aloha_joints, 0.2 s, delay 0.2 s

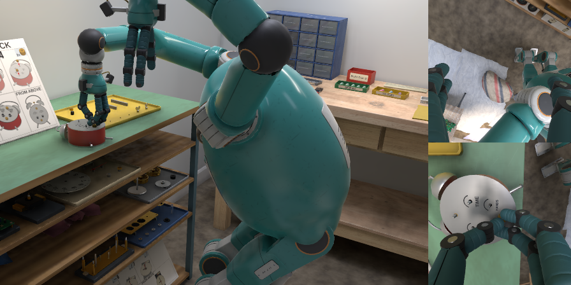R joints 127 47 -73 98 101 -95 -77, 489 -27 72, 1 -1 -100, -92 39 -1, 0, tips 0 -3 141, 12 9 145, -12 -1 142. L joints 78 145 -8 107 -31 115 -63, 247 362 328, 0 0 -100, 0 -100 0, 126, tips 0 75 145, 12 -74 147, -12 -74 147. Torso joints 327. Base. Camera 14 1334 559, 8 -93 -36, -99 -11 6
[1.360, 2.527, -0.133, 1.867, -0.547, 2.013, -1.108, 1.00, 0.000, 0.075, 0.145, 0.012, -0.074, 0.147, -0.012, -0.074, 0.147, 2.210, 0.826, -1.273, 1.711, 1.766, -1.659, -1.347, 0.00, 0.000, -0.003, 0.141, 0.012, 0.009, 0.145, -0.012, -0.001, 0.142, 0.327, 0.000, 0.000, 0.000]

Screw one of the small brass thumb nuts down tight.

[1.357, 2.526, -0.132, 1.865, -0.549, 2.013, -1.109, 1.00, 0.000, 0.075, 0.145, 0.012, -0.074, 0.147, -0.012, -0.074, 0.147, 2.201, 0.826, -1.274, 1.716, 1.758, -1.648, -1.357, 0.00, 0.000, 0.021, 0.124, 0.012, -0.016, 0.131, -0.012, -0.017, 0.132, 0.327, 0.000, 0.000, 0.000]
